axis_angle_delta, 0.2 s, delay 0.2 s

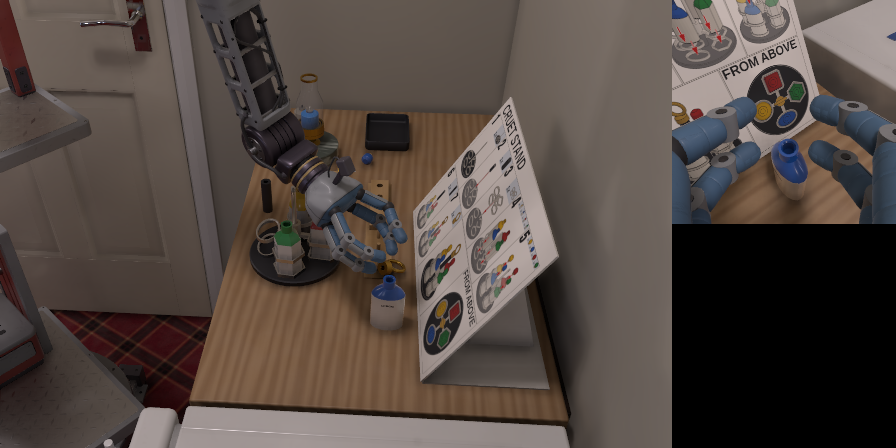R 707 417 149, 89 7 -45, 7 -100 -1, 36, tips 18 -26 146, 18 26 147, -18 26 147, -18 -26 147. Base. Camera 1194 -200 827, -54 56 -62, 72 69 0

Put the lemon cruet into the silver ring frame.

position: 1.6 -0.2 -3.0; rotation: -0.45 0.21 -0.87 1.4; gripper: 3.6; thumb: 0.0 0.0 0.0; index: 0.0 0.0 0.0; middle: 0.0 0.0 0.0; ring: 0.0 0.0 0.0
